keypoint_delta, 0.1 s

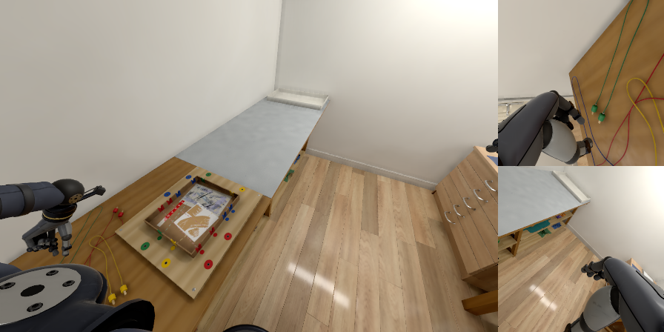R 430 165 195, 0 100 0, 34 0 94, 96, tips 15 -12 123, 21 106 124, 4 106 125, -13 107 122, -28 104 102. L -593 542 227, 9 84 -53, 98 -16 -8, 13, tips 15 -27 124, 15 -68 126, 6 -44 74, -10 -40 66, -21 -39 59. Base. Head 20 40. Camera 1445, 0 64 77, 100 0 0

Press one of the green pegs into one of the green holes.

L485521507496486483504482476t500500500i499500500m500500500r500500500l500500499 B500500500
